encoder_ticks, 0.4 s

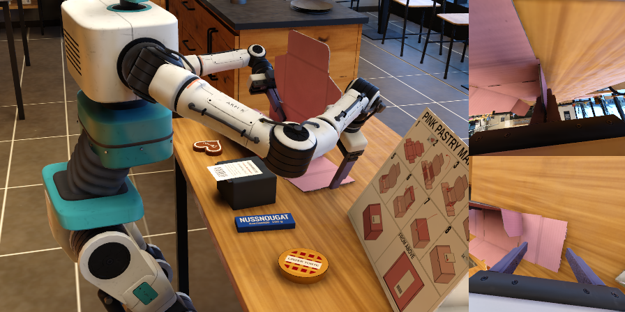R joints 59 53 -58 92 95 -81 32, 489 -218 847, 0 45 -89, -1 -89 -45, 100. L joints 49 23 -22 49 90 -93 94, 576 143 837, -2 -85 -52, 100 -1 -2, 3. Torso joints 324. Base. Camera -294 -1344 1511, 39 82 -43, 91 -42 1
2717,2652,1382,3090,3125,1123,2415,100,2606,2306,1799,2602,3068,995,3116,3,324,0,0,2048

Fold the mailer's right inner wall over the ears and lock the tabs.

2712,2646,1379,3089,3116,1131,2417,100,2688,2270,1790,2425,3077,941,3095,0,324,0,0,2048
